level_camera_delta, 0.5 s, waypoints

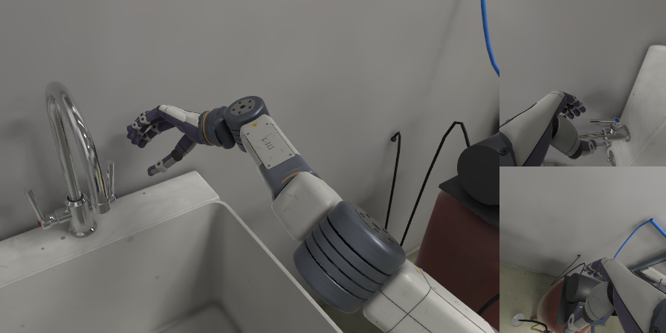R 530 438 762, 0 100 0, -25 0 97, 96, tips 15 -12 123, 21 106 124, 4 106 125, -13 107 122, -28 104 102. L -171 557 739, -76 61 -22, 43 21 -88, 57, tips 15 -11 124, 21 -82 125, 4 -83 125, -12 -83 122, -27 -83 111. Base. Camera 1576, 2 62 79, 100 -3 0

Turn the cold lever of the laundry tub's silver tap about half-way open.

R500500500 L485506503499498509501t500500500i500500500m500500500r500500500l499497499 B500500500
